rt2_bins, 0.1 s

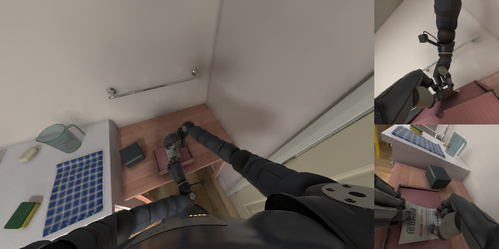R 506 23 81, -13 4 -99, 30 95 0, 12, tips 15 28 124, 15 65 125, 6 44 75, -10 40 66, -21 39 59. L 430 8 96, 85 18 -50, -46 -22 -86, 0, tips 16 -44 124, 18 -54 125, 7 -45 62, -10 -43 56, -22 -42 51. Base. Head -10 52. Camera 123 -13 810, 61 -11 -79, -17 -98 0

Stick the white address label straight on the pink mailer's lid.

0 129 128 127 128 128 128 240 128 132 127 128 124 127 128 128 126 128 128 126 128 128 126 128 128 128 128 128 128 255 128 128 128 128 128 128 128 128 128 128 128 128 128 128 128 128 128 128 128 128
